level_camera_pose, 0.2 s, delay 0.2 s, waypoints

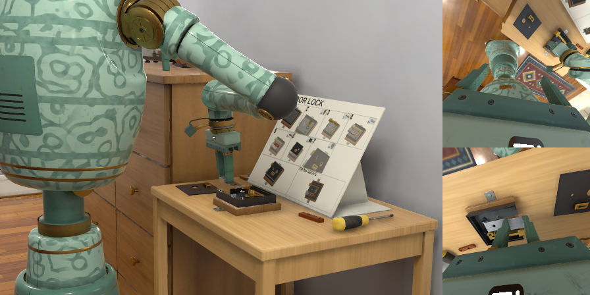R 14 363 1614, 9 100 4, -46 0 89, 29. L -194 94 1747, 8 98 -18, 76 -18 -63, 110. Base. Camera 1237, 0 18 98, 100 -1 0
R504591653509600504454500589029 L452524687508598482576482437110 B500500500

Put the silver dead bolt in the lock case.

R503593654509600504454500589000 L451523687
